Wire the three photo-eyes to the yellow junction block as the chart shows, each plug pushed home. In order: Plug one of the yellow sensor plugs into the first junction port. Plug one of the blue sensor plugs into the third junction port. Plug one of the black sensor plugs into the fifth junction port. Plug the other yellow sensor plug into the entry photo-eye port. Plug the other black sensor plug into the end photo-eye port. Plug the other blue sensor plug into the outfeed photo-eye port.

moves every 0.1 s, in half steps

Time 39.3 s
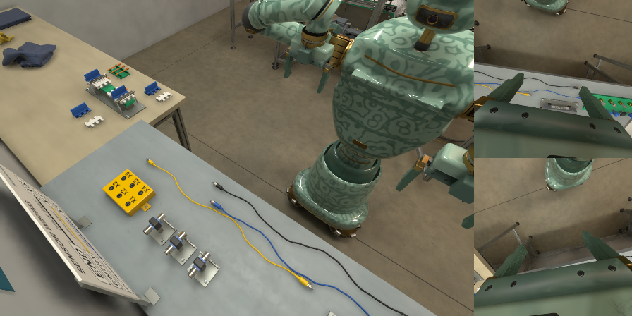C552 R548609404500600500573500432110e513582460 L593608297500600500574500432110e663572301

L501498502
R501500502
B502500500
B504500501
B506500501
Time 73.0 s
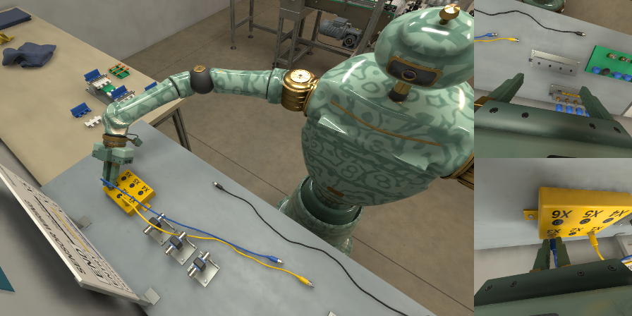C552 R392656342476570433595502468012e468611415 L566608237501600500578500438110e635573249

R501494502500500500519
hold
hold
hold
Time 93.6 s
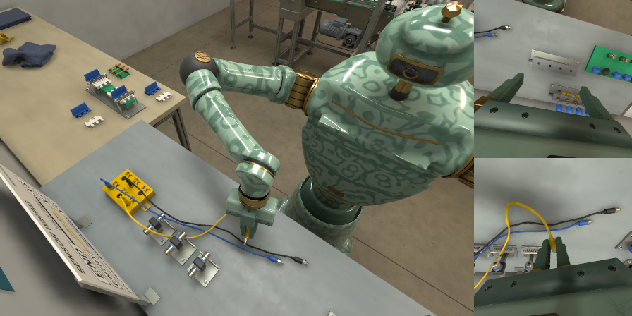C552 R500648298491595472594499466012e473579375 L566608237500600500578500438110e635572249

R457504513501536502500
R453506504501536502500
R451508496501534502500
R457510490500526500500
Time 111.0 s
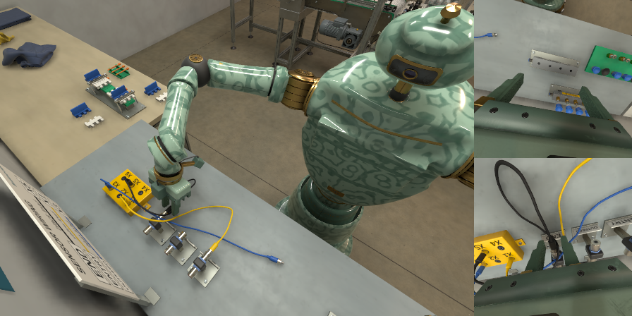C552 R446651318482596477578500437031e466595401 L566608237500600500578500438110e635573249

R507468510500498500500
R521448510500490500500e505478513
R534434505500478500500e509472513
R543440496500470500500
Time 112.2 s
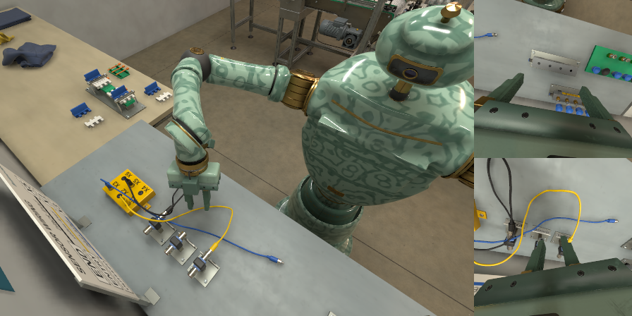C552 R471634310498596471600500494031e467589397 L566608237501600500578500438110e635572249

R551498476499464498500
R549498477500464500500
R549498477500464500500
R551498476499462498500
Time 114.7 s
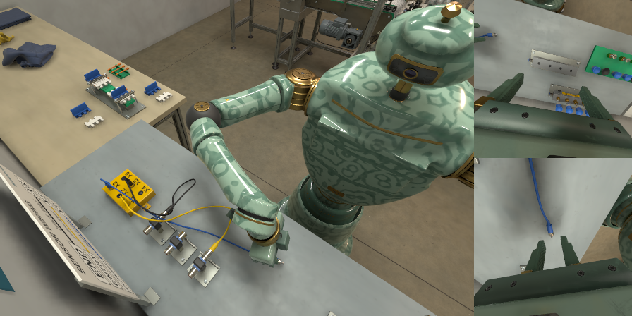C552 R519654287528596491534499594031e474603358 L566608237501600500578500438110e635572249

R500512500498502501500
R499526498500506500500
R497538499500508500500
R496542497500508500500e498518501
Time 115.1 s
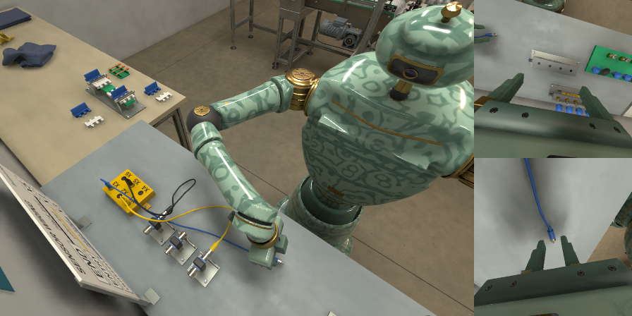C552 R519660286528596489538499592031e474606358 L566608237501600500578500438110e635572249

R497540499
R500532500
R501520502
R501510502
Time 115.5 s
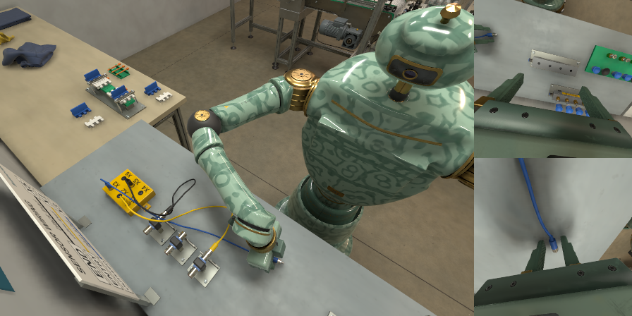C552 R518667286527596489539499592031e474609358 L566608237501600500578500438110e635573249

R501504502
hold
hold
R501502502500502500469
hold
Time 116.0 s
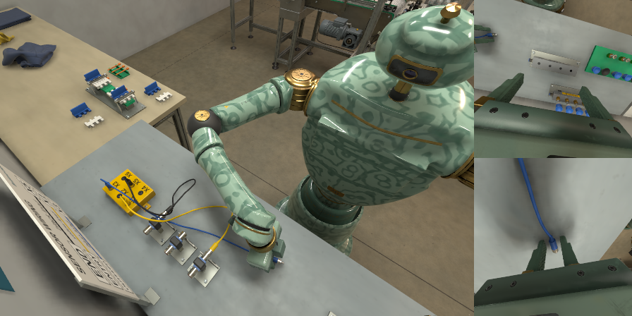C552 R518667286527596488540500592013e474609358 L566608237501600500578500438110e635573249

R501502502
hold
R498492505500504500500
R494476510500510500500
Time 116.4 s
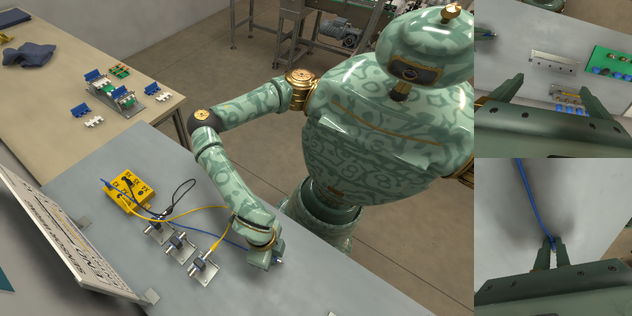C552 R518666286527595487542500591012e474609358 L566608237501600500578500438110e635573249

R485458514500520500500
R477446521503530501500
R472446525503536501500
R472454523500538500500
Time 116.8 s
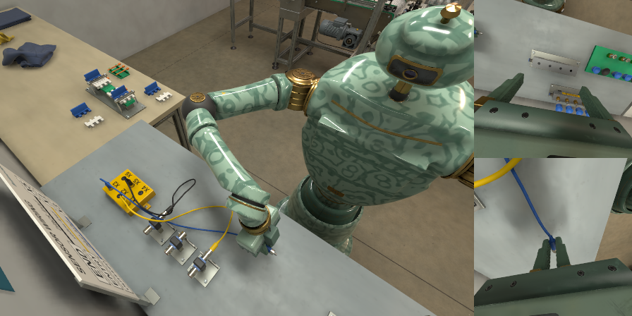C552 R513655291523596482562500578012e471601365 L566608237500600500578500438110e635573249

R472468523500536500500
R471474522500536500500
R471480522500536500500
R471484522501536502500
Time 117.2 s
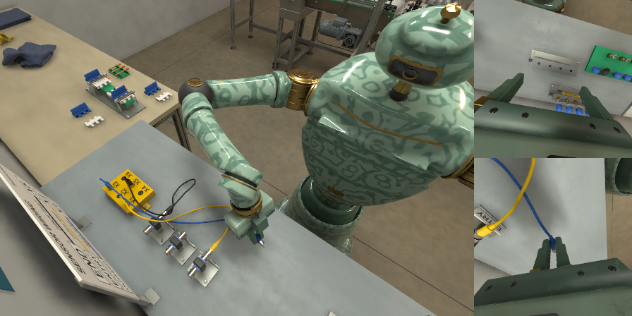C552 R506650296518595476581500558012e468597374 L566608237500600500578500438110e635573249

R471490522503538501500
R469492523500538500500
R469494523500536500500
R471496522501536502500
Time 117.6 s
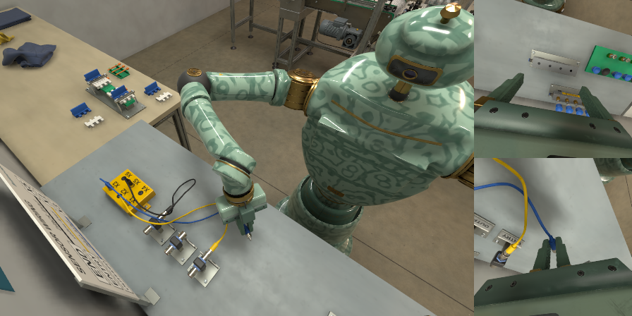C552 R499648300510596472594499533012e467594382 L566608237500600500578500438110e635573249

R471498522501536502500
R471498522501536502500
R469500523500536500500
R469498523500536500500
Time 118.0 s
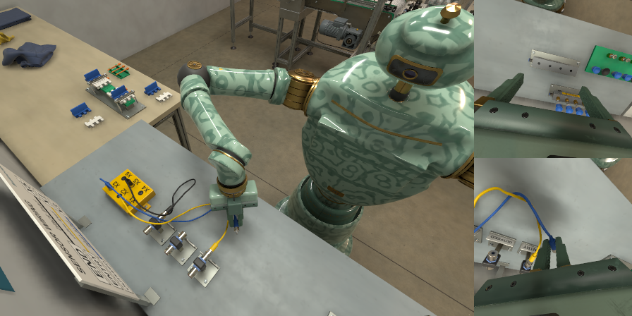C552 R493648305502596470600499506012e467593388 L566608237500600500578500438110e635573249

R472498523501536502500
R471498522501538502500
R468500521501538502500
R467500519500536500500
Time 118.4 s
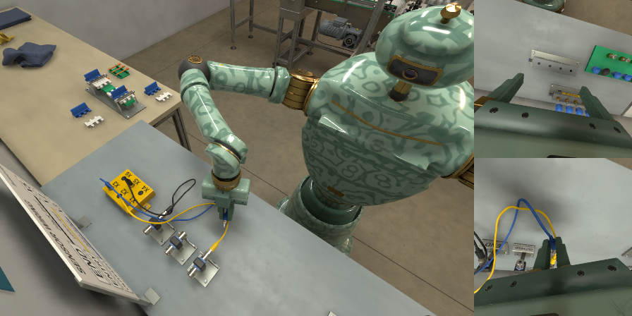C552 R486648310494596471598500478012e467592393 L566608237500600500578500438110e635573249

R466500517500536500500
R463502515501536502500
R459506507501536502500e502490504
R456508498500538500500
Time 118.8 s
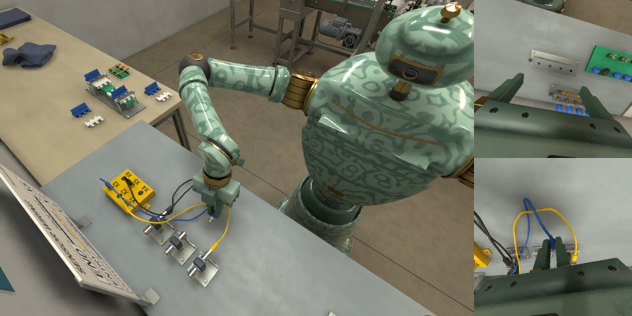C552 R477649312486596474588500452012e467591396 L566608237500600500578500438110e635572249

R458508492500532500500
R464510487501524502500
R475508486499516503500
R486504489498508501500
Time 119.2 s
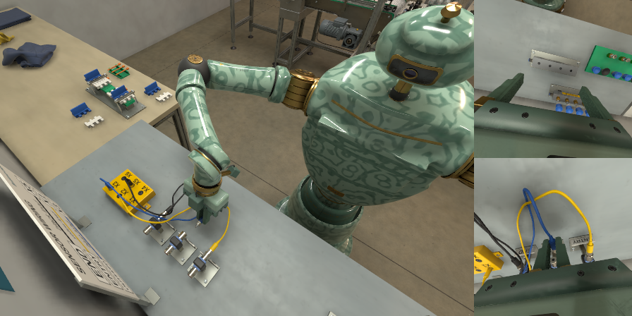C552 R470651309482596477578500438012e467590392 L566608237501600500578500438110e635572249

R493502495500504500500
hold
hold
R500498500
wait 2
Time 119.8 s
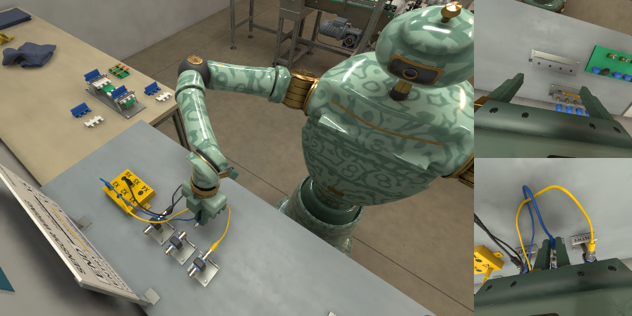C552 R469652308482596477578500437012e467590391 L566608237501600500578500438110e635572249

hold
R493498499498500501500
R482500496496500502500
R482500496496498502500
R487498496
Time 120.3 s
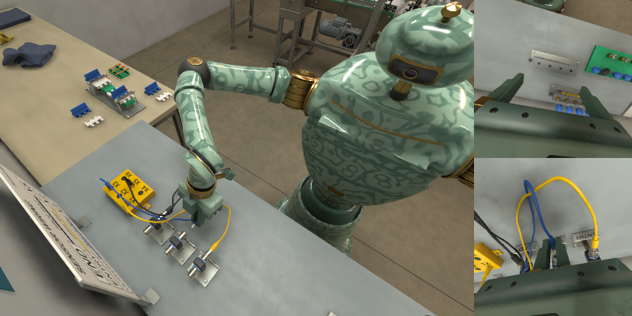C552 R466652308481595476578500438012e467591392 L566608237501600500578500438110e635572249

R490498494
R495500494
R495498494
R494498492
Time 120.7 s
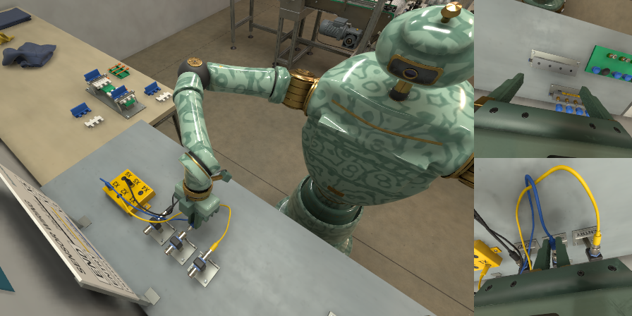C552 R464652306481595476578500438012e467592391 L566608237501600500578500438110e635572249

R494498492
R494498492
hold
hold
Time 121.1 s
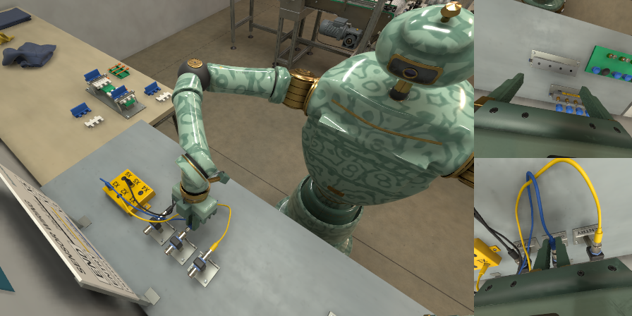C552 R463652305481595476578500438012e467592389 L566608237500600500578500438110e635572249

hold
R494498488496500502500
R489498483
R486498480
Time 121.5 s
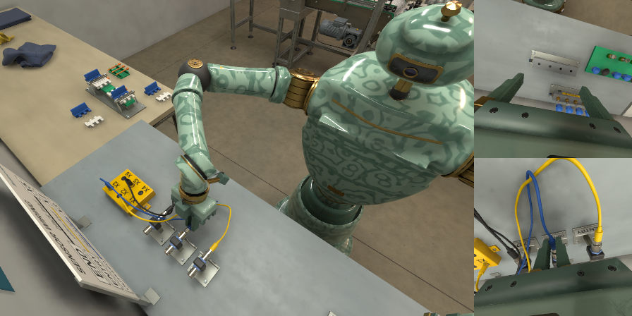C552 R463652305482596477578500437012e467592388 L567607238500600500578500438110e635572249

R484498477
hold
hold
hold
R495498489
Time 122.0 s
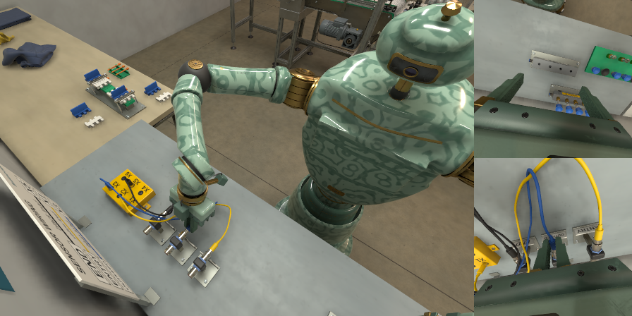C552 R462652304482596477578500438012e467592387 L567607238500600500578500438110e635572249

R498498496
R502498499
R505496502
R505496502
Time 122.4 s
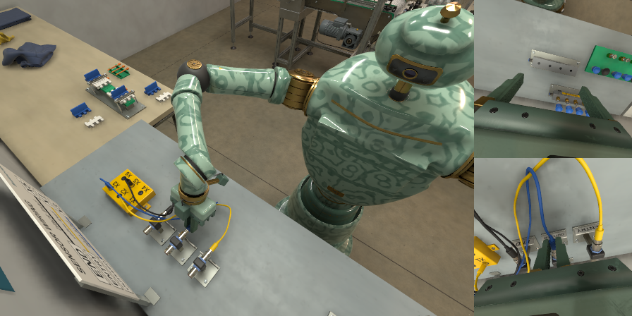C552 R462652304481595476578500437012e467592389 L566608237501600500578500438110e635572249

hold
hold
R505496502500500500519
hold
hold
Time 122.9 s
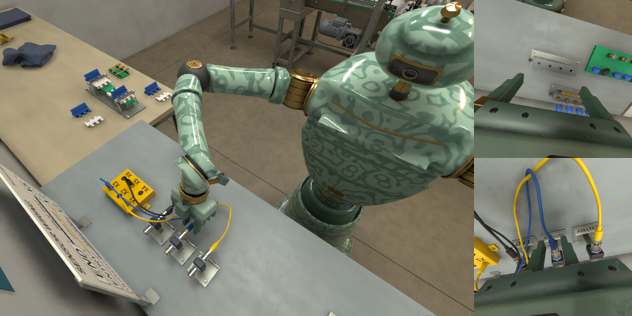C552 R463651304480595476578500437031e467592389 L566608237500600500578500438110e635572249

hold
R502490504
R506474508
R512452514
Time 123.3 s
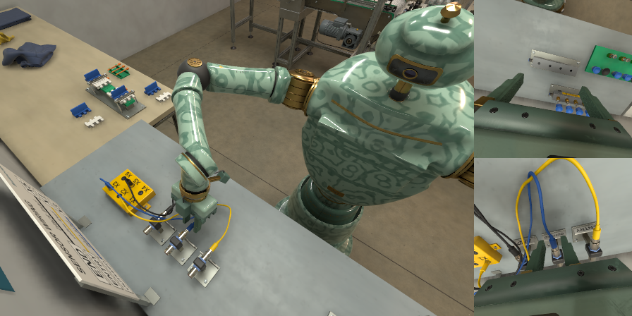C552 R463650305481595476578500437031e467591390 L566608237501600500578500438110e635572249

R516432519
R522424525
R525424532
R527424536
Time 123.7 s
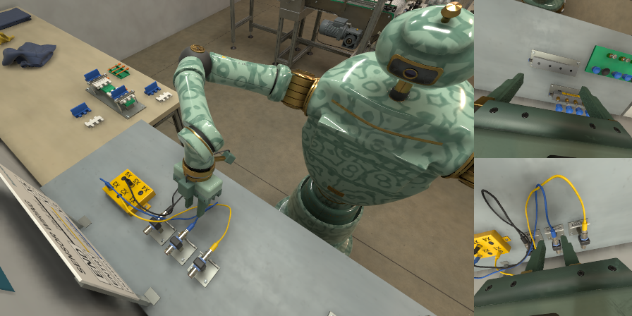C552 R468634310480595475578499437031e468584395 L566608237501600500578500438110e635572249

R528426537
R527434536
R524446530
R517460520
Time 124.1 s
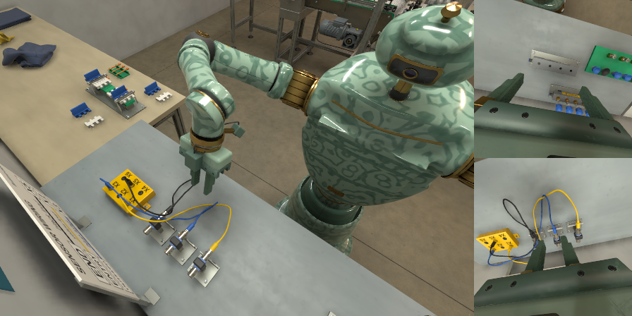C552 R474620317480595475578499437031e471578401 L566608237501600500578500438110e635572249

R511474512
R506486508
R503494505
hold
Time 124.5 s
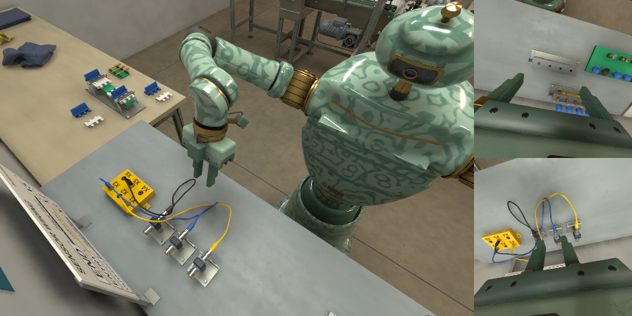C552 R475616319481595475578500437031e472577402 L566608237501600500578500438110e635572249

hold
hold
hold
hold
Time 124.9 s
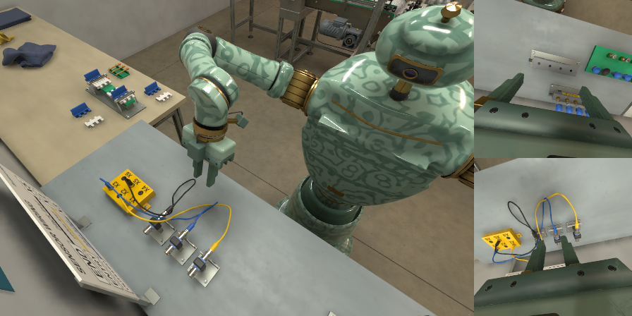C552 R475616319481595475578500437031e472577402 L566608237501600500578500438110e635572249

hold
hold
hold
hold
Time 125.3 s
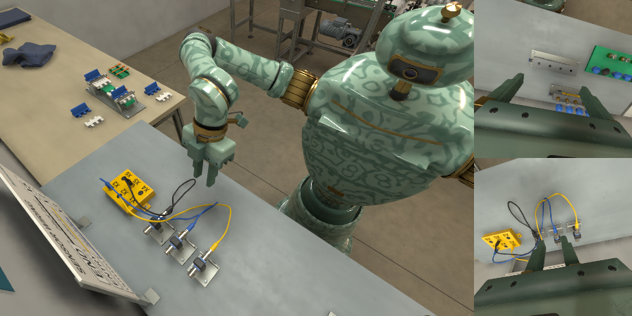C552 R475616319481595475578499437031e472577402 L566608237501600500578500438110e635572249

done
